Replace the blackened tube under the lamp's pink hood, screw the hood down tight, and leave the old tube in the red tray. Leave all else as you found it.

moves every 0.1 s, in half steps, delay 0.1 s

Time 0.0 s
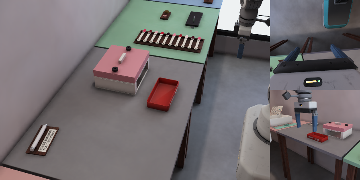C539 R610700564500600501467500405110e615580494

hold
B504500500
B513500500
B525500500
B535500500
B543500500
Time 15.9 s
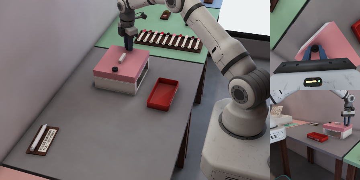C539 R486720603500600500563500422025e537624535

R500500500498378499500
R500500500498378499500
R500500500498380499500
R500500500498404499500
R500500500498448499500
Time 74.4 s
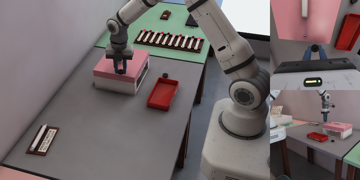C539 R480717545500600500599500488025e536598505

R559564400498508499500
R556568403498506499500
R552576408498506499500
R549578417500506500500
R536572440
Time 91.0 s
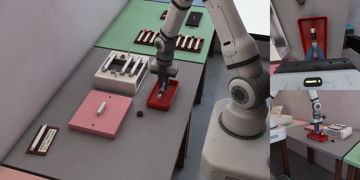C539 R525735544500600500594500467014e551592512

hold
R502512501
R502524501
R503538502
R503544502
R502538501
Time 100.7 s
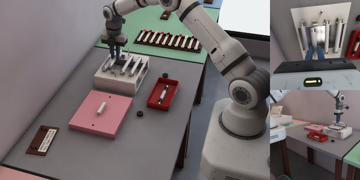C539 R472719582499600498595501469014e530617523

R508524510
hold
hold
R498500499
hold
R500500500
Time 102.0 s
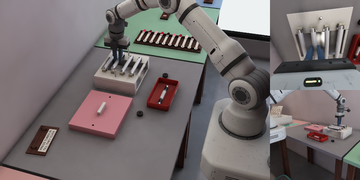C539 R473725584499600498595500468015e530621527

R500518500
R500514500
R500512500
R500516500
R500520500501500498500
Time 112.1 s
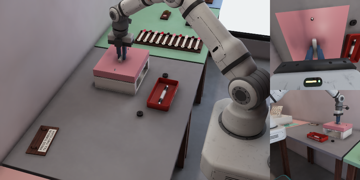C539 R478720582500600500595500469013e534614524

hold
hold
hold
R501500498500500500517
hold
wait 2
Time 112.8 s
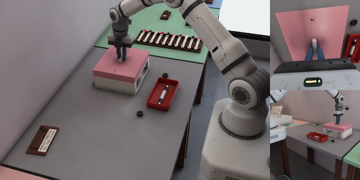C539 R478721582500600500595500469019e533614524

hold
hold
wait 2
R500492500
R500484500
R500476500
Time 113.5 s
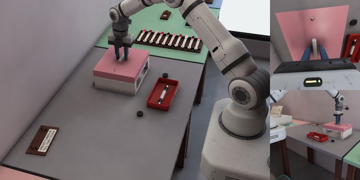C539 R478720582500600500595500469030e534614524

R504470500
R519460500
R540454500500498500503
R577462499500494500500
R604478501500492500505
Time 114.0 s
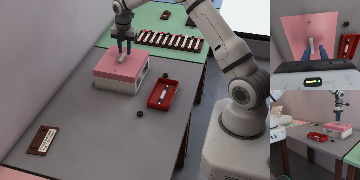C539 R484711582500600500595500470030e537608521

R620498499498490499500
R621514500498490499500
R617534499500488500500
R610550499500488500505
R599568497500488500500
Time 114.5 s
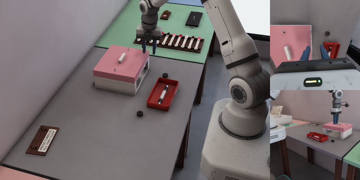C539 R513714582499600500598501479040e552598521

R585582498499490497500
R562592500499492497500
R540592500500492500500
R522574500
R510548499
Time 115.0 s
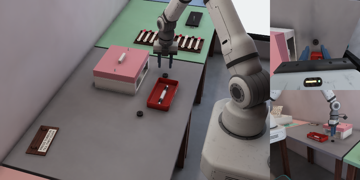C539 R530735582500600500599500487040e557603529

R502520501
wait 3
R500500500
hold
hold
R500504500
R500510500500500500497
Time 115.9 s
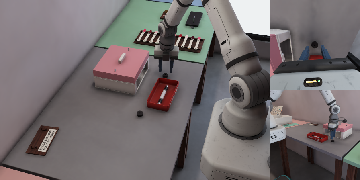C539 R531740582500600500599500487040e556607532

R499518502
R499524502
R498524499
R498522499
R500518500
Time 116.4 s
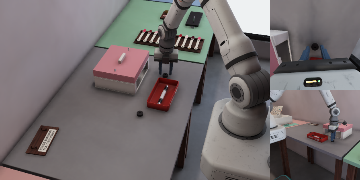C539 R530744583500600500599500487037e555609535

R502514501
hold
R500502500
R500500500500500500463
hold
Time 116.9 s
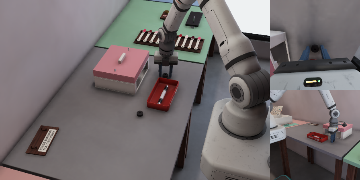C539 R530747583500600500599500487037e554611536

hold
hold
hold
hold
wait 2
R500490500
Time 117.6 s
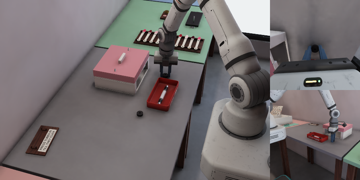C539 R530747583500600500599500487025e554611536

R498478499
R497458501500496500500
R491442503500492500500
R475422513500484500500
R457410522500478500500
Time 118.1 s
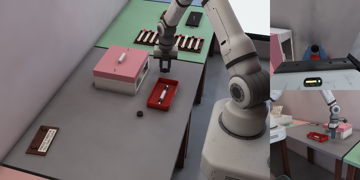C539 R529738583500600500600500491025e555607533

R439406532500474500500
R427414536500472500500
R417424540500468500500
R411434542500468500500
R406444546500468500500
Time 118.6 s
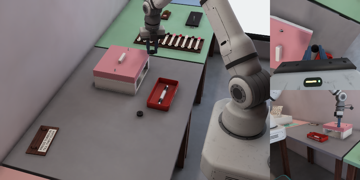C539 R512716591500600500599500516025e552603527

R402452549500470500500
R404466545500476500500
R414482542500482500500
R440500530502488501500
R466512519501492503500
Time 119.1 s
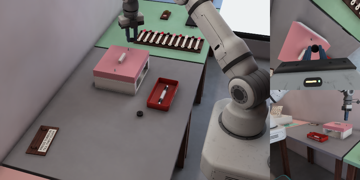C539 R488707602501600500593499537025e541615531

R486510507
hold
hold
hold
hold
R500510500
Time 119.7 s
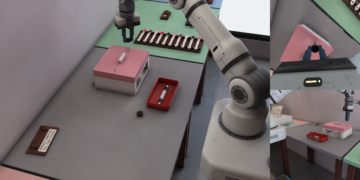C539 R485709603500600500592500539025e539620533

R499522502
R499536502
R499540502
R500534500
R500526500
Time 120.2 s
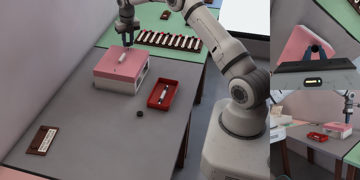C539 R485716604500600500592500539025e538623534

R500518500
R500516500500508500500
R500516500500546500500
R500518500498588499500
R500518500498614499500
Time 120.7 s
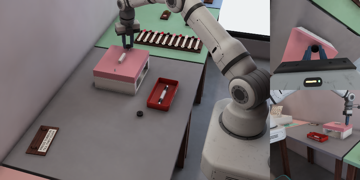C539 R485718604499600501598501520025e537624535

R500518500498620499500
R498518499501622498500
R499518497501622498500
R499518497500622500500
R498518499499620502500
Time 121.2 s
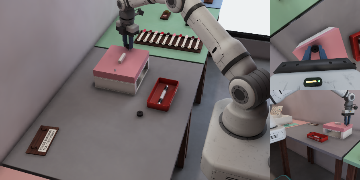C539 R485718604500600501567501426025e537624535

R498518499497620501500
R498518499498622499500
R498518499498622499500
R498518499500622500500
R498518499500620500500
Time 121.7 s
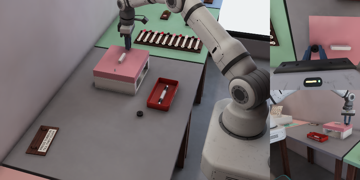C539 R485718604500600500470500405025e537624535

R498518499500620500500
R498518499498622499500
R498518499498622499500
R498518499500622500500
R498518499500620500500
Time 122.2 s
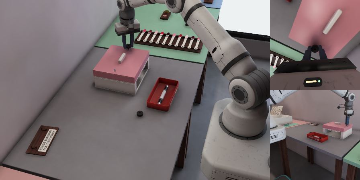C539 R485718604500600500402500478025e537624535

R498518499500620500500
R498518499500622500500
R498518499500622500500
R498518499500622500500
R498518499500620500500
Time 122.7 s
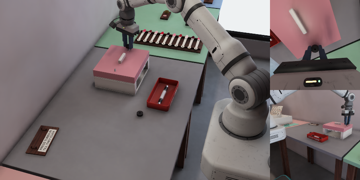C539 R485718604500600501432499573025e537624535

R499518497500620500500
R499518497499620502500
R498518499499622502500
R498518499498622499500
R498518499498614499500
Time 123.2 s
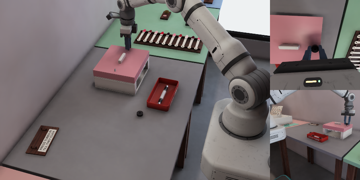C539 R485718604499600501529499596025e537624535

R499518497498574499500
R499518497500532500500
hold
hold
R499508497
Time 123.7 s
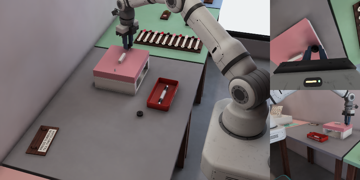C539 R485718604500600501567499574025e537624535

R499500497497494501500
R499494497497456501500
R501490498500414500500
R500488500500388500500
R500490500500380500500
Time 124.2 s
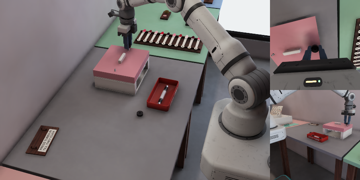C539 R485717604500600500534500594025e537624535

R500492500498376499500
R502492501498376499500
R500492500499376502500
R500494500499376502500
R501494498500374500500
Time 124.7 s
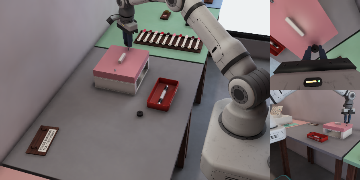C539 R485715604500600500433500574025e537623534

R500494500500374500500
R500494500498376499500
R502494501498376499500
R500496500500376500500
R500494500500376500500
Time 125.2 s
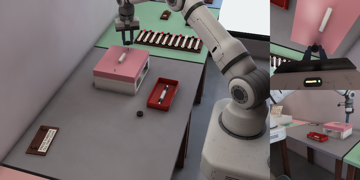C539 R485713604500600500403500475025e538622534

R501494498500376500500
R500494500500374500500
R500494500498374499500
R500494500498376499500
R500494500500376500500
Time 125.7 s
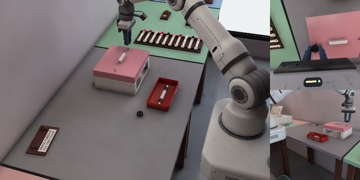C539 R485712604500600500477500403025e538622534

R500494500499376502500
R501492498499376502500
R502494501500376500500
R500492500500374500500
R500492500500374500500
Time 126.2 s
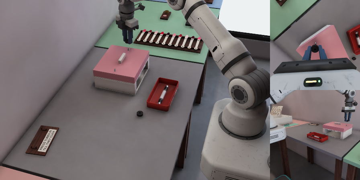C539 R485710604500600500575500434025e538621534

R500490500500376500500
R500492500500382500500
R500496500500400500500
R500500500500424500500
R500500500500456500500
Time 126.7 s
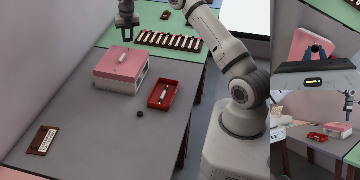C539 R485709604500600501596500526025e538620533

hold
hold
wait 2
R503512499
R503524499
R503536499
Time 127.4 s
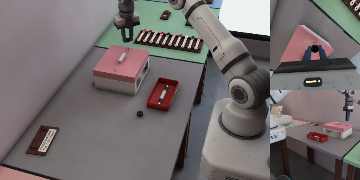C539 R485709604500600501592500538025e538620533

R503538499
R501534498
R501526498
R500518500500498500500
R500516500500506500500
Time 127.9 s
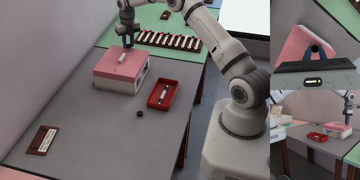C539 R486718604500600501592500538025e537623535

R500510500500546500500
R500504500500590500500
R500504500500614500500
R500504500500620500500
R500504500500620500500
